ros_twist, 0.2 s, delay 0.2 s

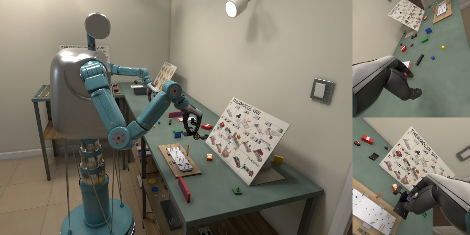R 448 -411 182, 0 0 -100, 100 -2 0, 8, tips 15 31 124, 15 63 125, 6 45 62. L 441 271 112, 0 0 -100, -70 71 0, 24, tips 15 -19 124, 15 -74 126, 6 -44 74. Base. Camera 57 -1299 600, 31 88 -35, 95 -32 4

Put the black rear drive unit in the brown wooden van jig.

right_twist: {linear: {x: -0.004, y: 0.011, z: -0.002}, angular: {x: 0.00, y: -0.01, z: 0.10}}
right_gripper: {position: 0.000}
right_thumb: {thumb_x: 0.000, thumb_y: 0.000, thumb_z: 0.000}
right_index: {index_x: 0.000, index_y: 0.000, index_z: 0.000}
right_middle: {middle_x: 0.000, middle_y: 0.000, middle_z: 0.000}
left_twist: {linear: {x: 0.000, y: 0.000, z: 0.000}, angular: {x: 0.00, y: 0.00, z: 0.00}}
left_gripper: {position: 0.025}
left_thumb: {thumb_x: 0.000, thumb_y: 0.000, thumb_z: 0.000}
left_index: {index_x: 0.000, index_y: 0.000, index_z: 0.000}
left_middle: {middle_x: 0.000, middle_y: 0.000, middle_z: 0.000}
cmd_vel: {linear: {x: 0.000, y: 0.000}, angular: {z: 0.00}}
